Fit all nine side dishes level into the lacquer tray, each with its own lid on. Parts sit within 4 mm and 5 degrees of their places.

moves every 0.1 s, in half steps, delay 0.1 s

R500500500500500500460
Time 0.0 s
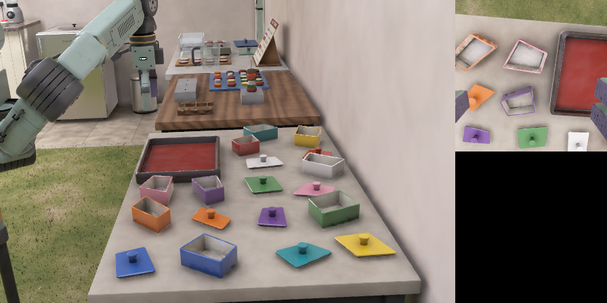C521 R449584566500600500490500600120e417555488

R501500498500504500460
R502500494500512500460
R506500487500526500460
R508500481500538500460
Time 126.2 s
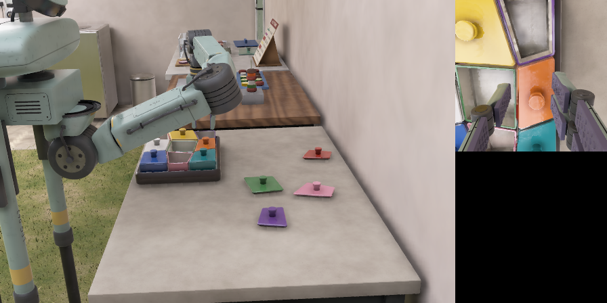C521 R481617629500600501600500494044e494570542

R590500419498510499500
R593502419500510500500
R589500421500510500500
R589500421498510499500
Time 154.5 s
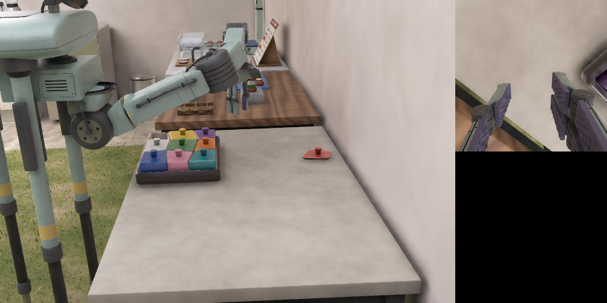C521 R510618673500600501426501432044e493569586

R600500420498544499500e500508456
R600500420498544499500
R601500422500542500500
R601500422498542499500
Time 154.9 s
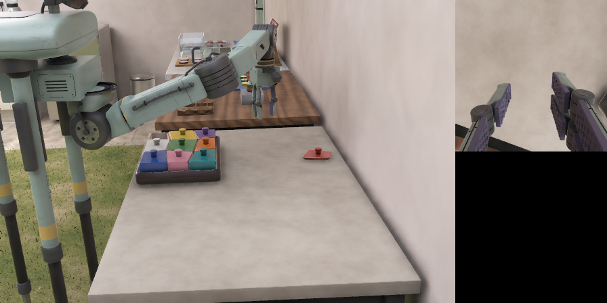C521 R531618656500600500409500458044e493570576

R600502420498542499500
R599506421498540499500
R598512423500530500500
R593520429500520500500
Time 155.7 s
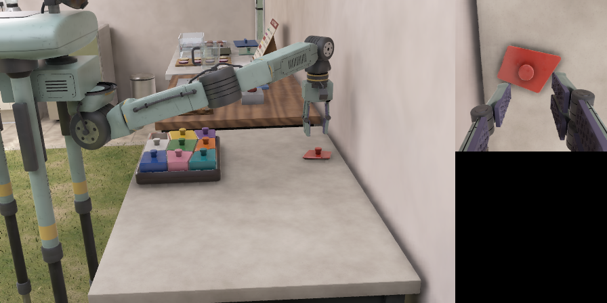C521 R567626628500600500400500493044e495577574

R503522500
hold
hold
hold
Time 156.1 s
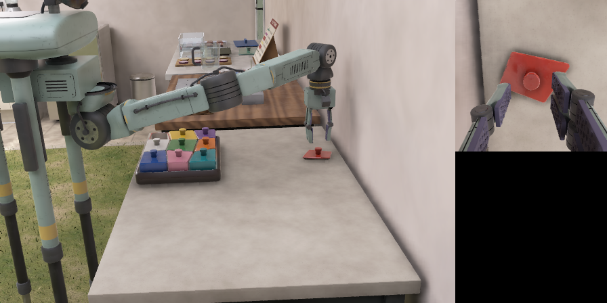C521 R567630627501600500400501493044e495579573

R499510502
R499522502
R500536500
R500542500500500500490
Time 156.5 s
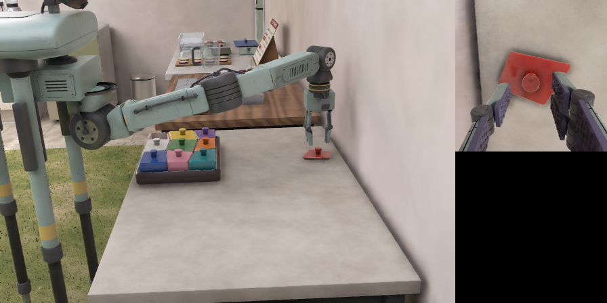C521 R567632627501600500400501493044e495580573

R500538500
R500528500500500500460
R500514500500500500461
R500506500
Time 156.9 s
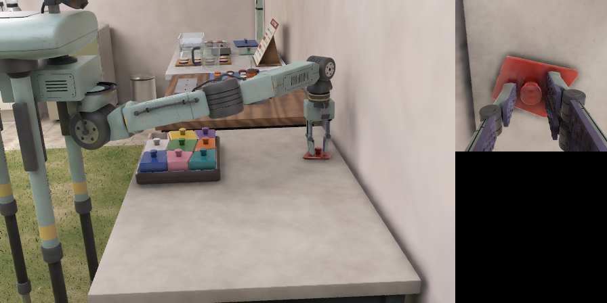C521 R567639627501600500400501493028e496584571

R500502500
hold
hold
R500488500
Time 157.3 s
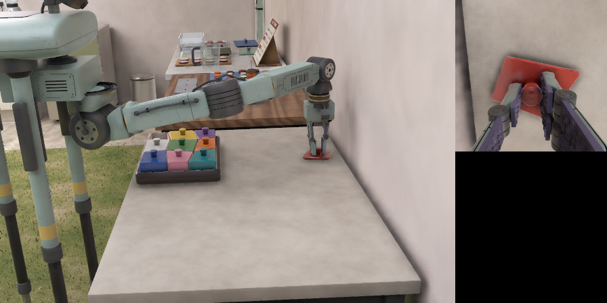C521 R567640627501600500400501493020e496584571

R500472500
R493446502
R485428503
R464418506
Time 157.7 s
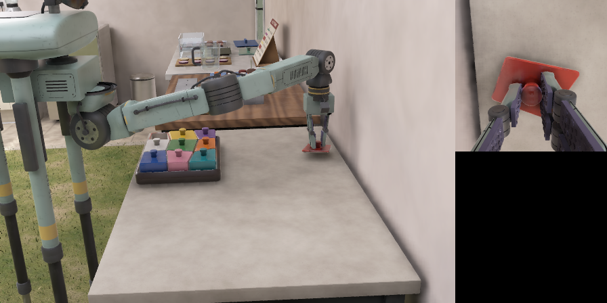C521 R566632628501600500400501493020e496581572

R444416508500496500500
R419430513500484500500
R399446515499470502500
R387466518500456503500
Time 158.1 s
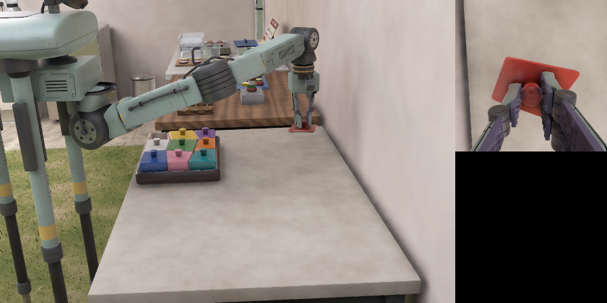C521 R553617630502600500401502486020e491572567

R381478518500446503500e480488449
R378490518500442503500
R380498520500442503500
R376500522500440503500
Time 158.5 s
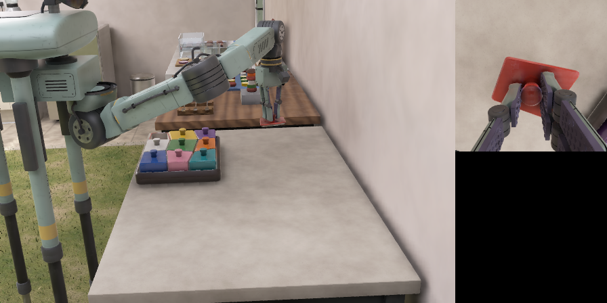C521 R529613634501600500413501451020e486567556

R377500520500440503500
R377500520500440503500e497508485
R377500520500440503500e502510494
R377500520499440502500e506508502
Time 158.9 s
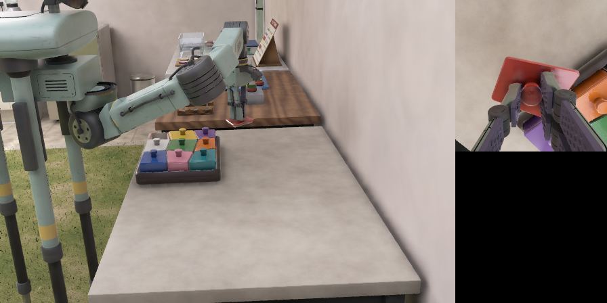C521 R504613638501600501441501420020e484567551

R376500522499440502500e508506512
R378500521500442503500e512506520
R377502520500440503500e514506530
R377502520500440503500e516504540
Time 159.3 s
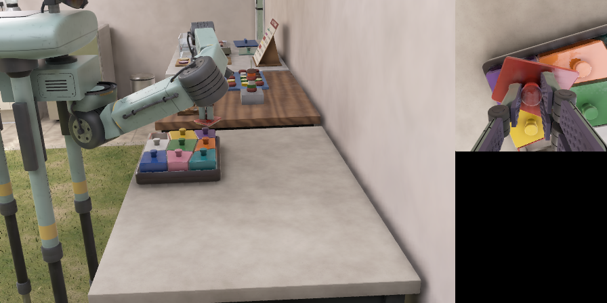C521 R479613642501600500479500402020e485568552

R377506520500440503500e519502549
R378510521500442503500e521502562
R385518519500444503500
R406528516500454503500
